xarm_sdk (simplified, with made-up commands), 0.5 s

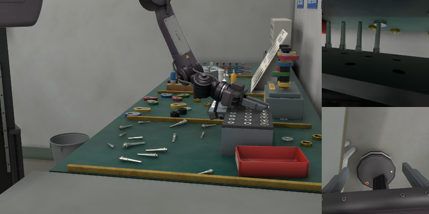R 404 -215 1004, 0 0 -100, -41 -91 0, 110. L 441 709 1009, 83 49 -26, -51 86 0, 25. Base. Camera 1348 -226 1311, -83 51 -23, 53 85 -1
right.set_servo_cartesian([403.5, -215.3, 1004.2, 179.8, 0.1, -24.5])
right.set_gripper_position(850)
left.set_servo_cartesian([441.3, 708.5, 1009.1, -179.9, 74.9, -149.5])
left.set_gripper_position(190)
base.move(0.0, 0.0, 0.0)

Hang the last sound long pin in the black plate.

right.set_servo_cartesian([403.4, -215.3, 1004.2, 179.8, 0.1, -24.5])
left.set_servo_cartesian([415.3, 697.1, 1035.7, -207.4, 61.5, -180.3])
left.set_gripper_position(260)
base.move(0.0, 0.1, 0.0)
